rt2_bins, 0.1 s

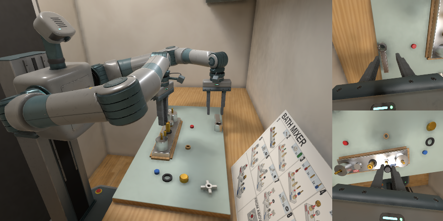R 489 43 148, -1 -1 -100, -26 -97 1, 23. L 704 242 113, 0 0 -100, -100 -10 0, 55. Base. Camera 713 -698 556, -25 87 -42, 97 25 -5

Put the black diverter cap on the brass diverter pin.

0 127 128 128 128 128 128 221 128 128 128 128 128 128 146 128 128 128
